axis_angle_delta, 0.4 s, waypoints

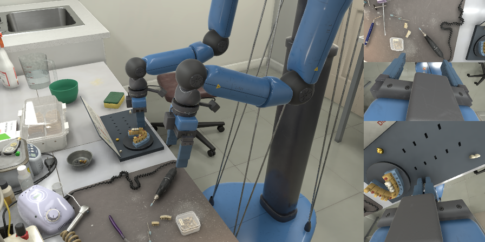R 452 -214 35, 0 0 -100, -33 -94 0, 9. L 482 157 164, 17 -3 -98, -19 -98 0, 94. Base. Camera 795 811 716, -38 -76 -53, -89 45 -1

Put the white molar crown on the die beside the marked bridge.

right position: 0.8 0.7 3.7; rotation: 0.01 -0.02 1.00 0.5; gripper: 0.0
left rotation: -0.62 0.60 0.51 0.2
base: 0.0 0.0 0.0
